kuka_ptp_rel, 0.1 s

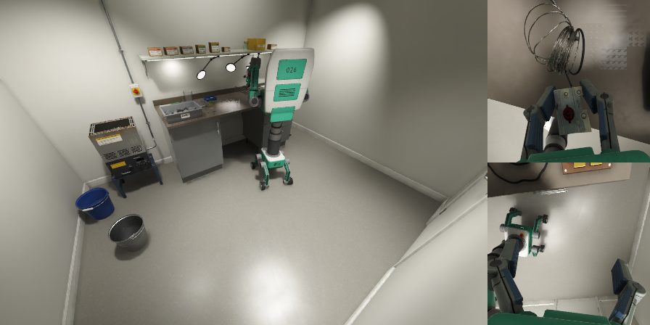R joints 155 -12 -42 87 25 -82 -41, 461 -446 1165, 0 0 -100, 0 -100 0, 116. L joints 159 -9 8 93 -7 -58 61, 528 219 1084, 16 17 -97, 73 -69 -1, 34. Torso joints 234. Base. Camera -1687 812 1665, 77 -19 -61, -24 -97 0

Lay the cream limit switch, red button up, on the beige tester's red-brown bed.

R: PTP_REL {A1 -0.06, A2 0.24, A3 -0.07, A4 -0.03, A5 -0.04, A6 0.07, A7 -0.14}
L: PTP_REL {A1 0.03, A2 -0.20, A3 0.10, A4 -0.10, A5 0.06, A6 -0.12, A7 0.13}
L: GRIP(0.0)
SET_base({forward 3.1, left -9.6, turn_left -0.29})
